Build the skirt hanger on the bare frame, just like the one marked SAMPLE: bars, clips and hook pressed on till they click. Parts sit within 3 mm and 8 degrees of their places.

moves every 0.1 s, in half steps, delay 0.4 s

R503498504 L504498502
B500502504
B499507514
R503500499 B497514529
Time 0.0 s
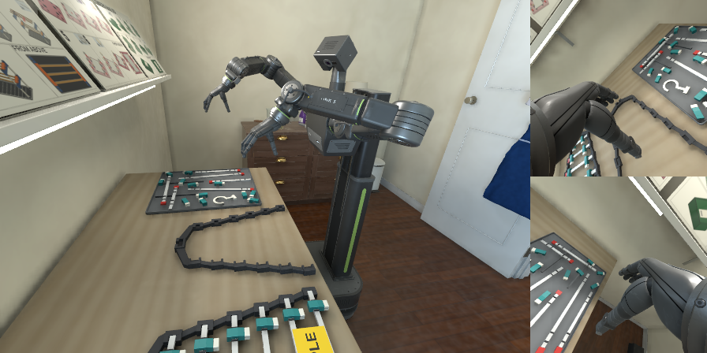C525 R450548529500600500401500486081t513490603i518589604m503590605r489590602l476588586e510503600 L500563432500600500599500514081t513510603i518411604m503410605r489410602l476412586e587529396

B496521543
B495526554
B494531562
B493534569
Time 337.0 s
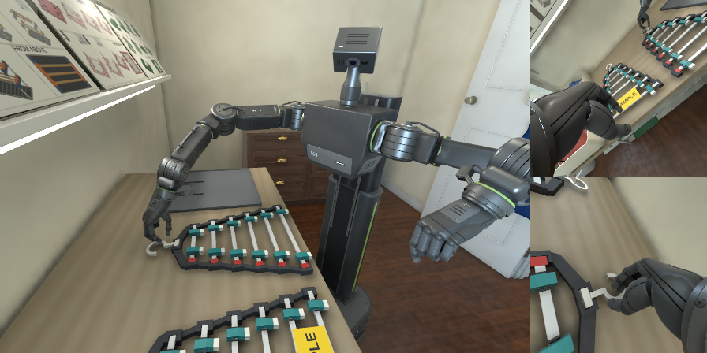C525 R428620398514599501433510427017t512524605i520554606m505555605r492534555l482533550e465548480 L576574334500600500599500516014t512479605i513442605m506464562r492466555l482467550e662549371

R504508502498500499500t500506500i500494500m500496500
R501502503i500494500m500496500
Rt500505500i500499499m500495500
Rt500502500m500495500
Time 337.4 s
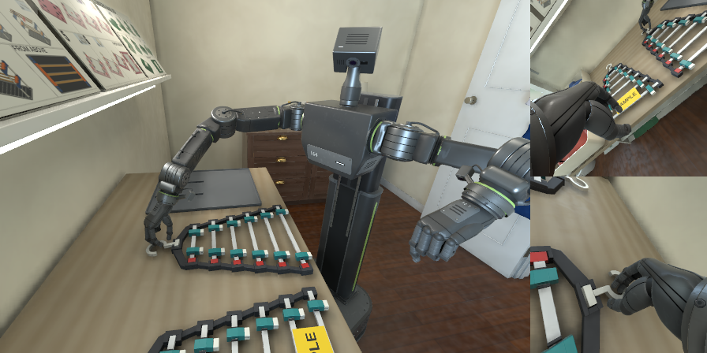C525 R428624398515599498433509426018t512524605i520554606m505555605r492534555l482533550e464551481 L576574334500600500599500516014t512479605i513442605m506464562r492466555l482467550e662549371

R503500504t500500499m500495500
Rt500504499i499497500m500500499
Rt501509497i499495499m500498498r500500499l500500499
Rt501511497i499494499m500497498r500500497l501500498
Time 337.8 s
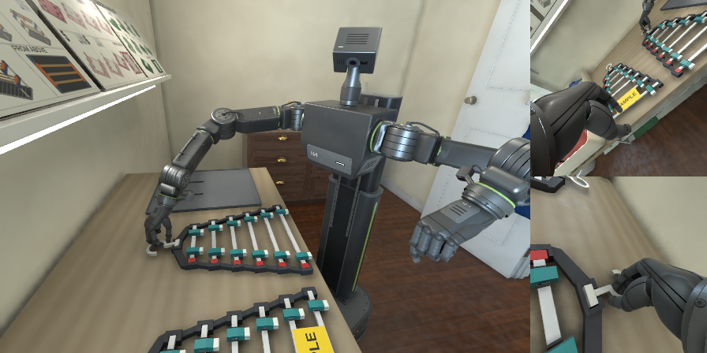C525 R428626397515599497433508426009t512529605i520551606m505551605r492534555l482533550e465552480 L576574334500600500599500516014t512479605i513442605m506464562r492466555l482467550e662549371

R501496503499500506500
R503494504501500512500m499496498l501500498
R504494502501500516500r500500498l501500498
R504494502501500516500r500500498
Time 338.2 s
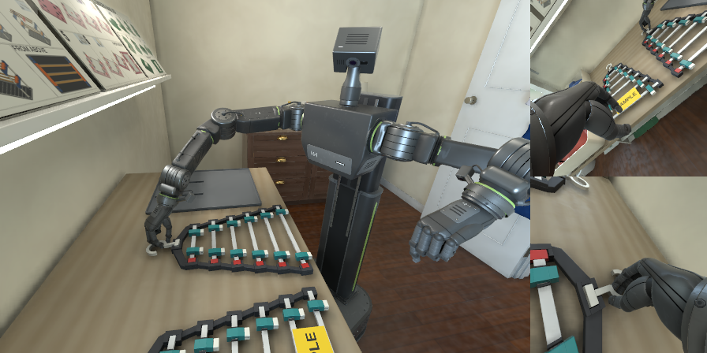C525 R428626398515599497433508426008t512530605i520551606m506550605r492534555l482533550e464552481 L576574334500600500599500516014t512479605i513442605m506464562r492466555l482467550e662549371

R504492502501502516500r500500498l500500498
R505492503501502516500e499494502 Le498500499
R504494502500500513500r500500498l500500498
R503498504500500509500
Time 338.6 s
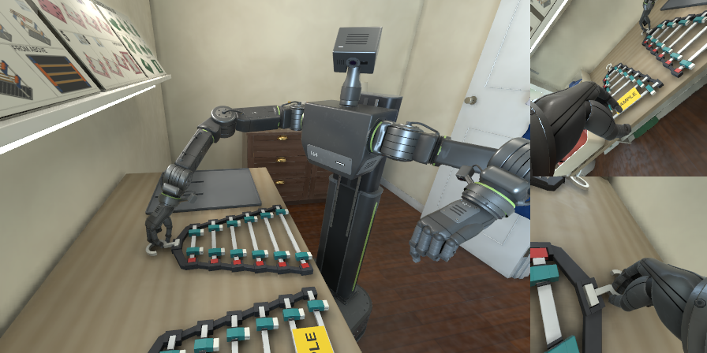C525 R429625398510599497433505426007t513531604i520551606m505550605r492534552l483533548e464550481 L576574334500600500599500516014t512479605i513442605m506464562r492466555l482467550e662549371

R503502504499500506500
Rr500501498l500501499
R501500503498500504500
hold
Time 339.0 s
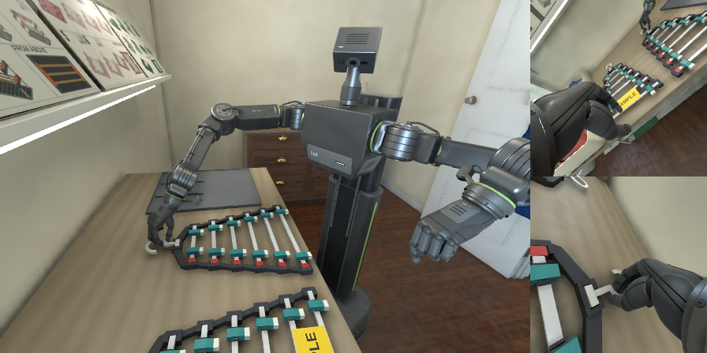C525 R429624397500600498432498427007t512531604i520550606m505550605r492534550l482533546e464548481 L576574334500600500599500516014t512479605i513442605m506464562r492466555l482467550e662549371

hold
Rr499501499l500501499
hold
hold
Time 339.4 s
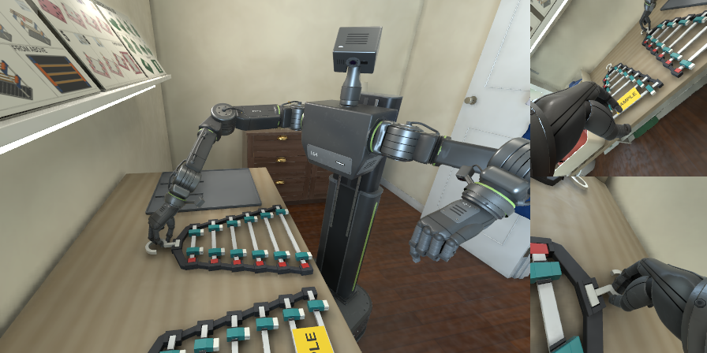C525 R429625398497600497432496427007t512531604i520551606m505550605r492534548l482534544e464548481 L576574334500600500599500516014t512479605i513442605m506464562r492466555l482467550e662549371

Rt500504499i500497499m500498499
Rt500501500i500499500m500499500r501499500l500499501
Rt500499500i500501500m500501500
Rt500499500i500502500m500502500
Rt500498500i500503500m500503500
Rt500497500i500503500m500503500
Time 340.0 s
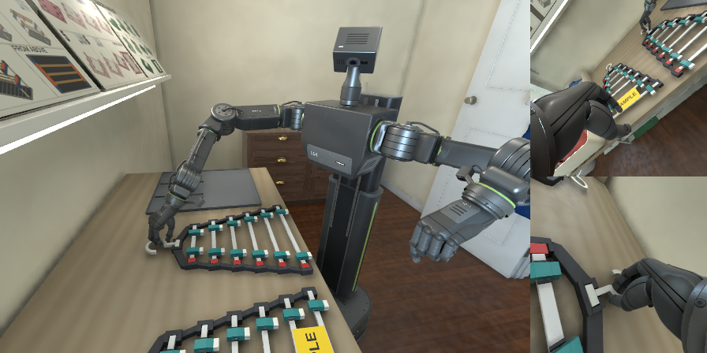C525 R429625397497600497432495427007t512531604i520551606m505550605r491535547l482535543e464548482 L576574334500600500599500516014t512479605i513442605m506464562r492466555l482467550e662549371

hold
Rt500497500m500500499r500500502l501500501
Ri500500499m500499500r500499503l501499503
Rm500500501r499499506
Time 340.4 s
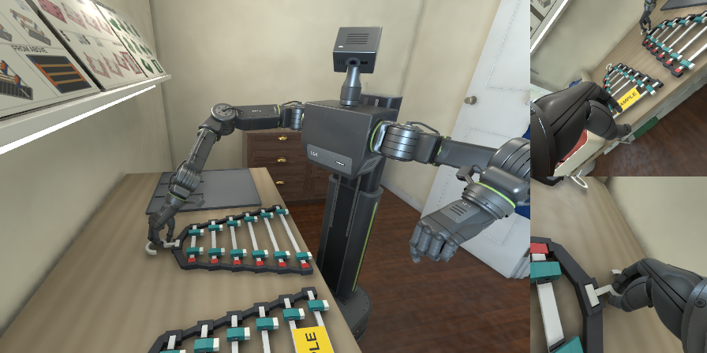C525 R429625398497600497432495427011t512529605i520553606m505552605r492534547l482534544e464548482 L576574334500600500599500516014t512479605i513442605m506464562r492466555l482467550e662549371

Ri500499500m500500501
Rl500500501
Rr500500502l500500501
Rl500500501
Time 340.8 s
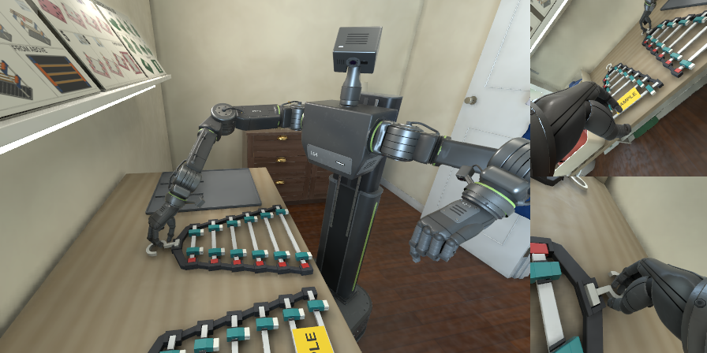C525 R429625398497600497432495427016t512525605i520554605m505553605r492534550l482533546e464548482 L576574334500600500599500516014t512479605i513442605m506464562r492466555l482467550e662549371

Rl500500501
Rr500501501l500500501
R501494503l500500501
R501484503l500500501
R503476504497500501500r500500501l500500501
R504474502496500503500
R509480500495500504500
